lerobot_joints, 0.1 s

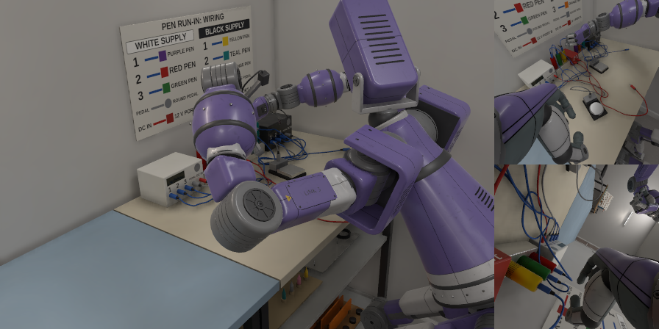R joints 143 49 -115 91 14 22 -3, 679 -89 989, 90 39 -18, -40 91 -5, 12, tips 17 28 107, 18 66 108, 6 44 74, -10 40 66. L joints 144 81 -65 122 128 -95 30, 329 232 1052, -39 -19 -90, -82 52 25, 15, tips 17 -26 107, 17 -68 108, 6 -44 74, -10 -40 66. Torso joints 276. Base. Camera -253 1016 1456, 56 -73 -40, -80 -60 -5
{"right_j1.pos": 143.2, "right_j2.pos": 49.4, "right_j3.pos": -115.3, "right_j4.pos": 91.5, "right_j5.pos": 14.0, "right_j6.pos": 22.2, "right_j7.pos": -3.1, "right_grip.pos": 13, "right_thumb_x.pos": 17.4, "right_thumb_y.pos": 27.6, "right_thumb_z.pos": 106.6, "right_index_x.pos": 17.6, "right_index_y.pos": 65.7, "right_index_z.pos": 107.5, "right_middle_x.pos": 6.1, "right_middle_y.pos": 43.9, "right_middle_z.pos": 73.9, "right_ring_x.pos": -10.0, "right_ring_y.pos": 40.3, "right_ring_z.pos": 65.9, "left_j1.pos": 143.7, "left_j2.pos": 81.4, "left_j3.pos": -65.0, "left_j4.pos": 122.0, "left_j5.pos": 128.1, "left_j6.pos": -94.9, "left_j7.pos": 30.1, "left_grip.pos": 16, "left_thumb_x.pos": 17.1, "left_thumb_y.pos": -25.6, "left_thumb_z.pos": 106.6, "left_index_x.pos": 17.1, "left_index_y.pos": -68.3, "left_index_z.pos": 107.7, "left_middle_x.pos": 6.4, "left_middle_y.pos": -43.7, "left_middle_z.pos": 74.0, "left_ring_x.pos": -9.8, "left_ring_y.pos": -40.1, "left_ring_z.pos": 65.9, "t1.pos": 275.8, "forward.pos": 0.0, "left.pos": 0.0, "turn_left.pos": 0.0}

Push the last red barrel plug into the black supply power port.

{"right_j1.pos": 151.3, "right_j2.pos": 56.1, "right_j3.pos": -119.1, "right_j4.pos": 104.6, "right_j5.pos": 11.7, "right_j6.pos": 17.1, "right_j7.pos": 1.1, "right_grip.pos": 12, "right_thumb_x.pos": 17.4, "right_thumb_y.pos": 27.8, "right_thumb_z.pos": 106.6, "right_index_x.pos": 17.6, "right_index_y.pos": 65.4, "right_index_z.pos": 107.5, "right_middle_x.pos": 6.1, "right_middle_y.pos": 43.8, "right_middle_z.pos": 73.7, "right_ring_x.pos": -10.0, "right_ring_y.pos": 40.1, "right_ring_z.pos": 66.0, "left_j1.pos": 143.8, "left_j2.pos": 81.4, "left_j3.pos": -65.0, "left_j4.pos": 122.0, "left_j5.pos": 128.1, "left_j6.pos": -94.9, "left_j7.pos": 30.2, "left_grip.pos": 16, "left_thumb_x.pos": 17.2, "left_thumb_y.pos": -25.5, "left_thumb_z.pos": 106.8, "left_index_x.pos": 17.3, "left_index_y.pos": -67.8, "left_index_z.pos": 108.1, "left_middle_x.pos": 6.4, "left_middle_y.pos": -43.7, "left_middle_z.pos": 74.1, "left_ring_x.pos": -9.8, "left_ring_y.pos": -40.0, "left_ring_z.pos": 66.1, "t1.pos": 275.7, "forward.pos": 0.1, "left.pos": 0.0, "turn_left.pos": 0.0}
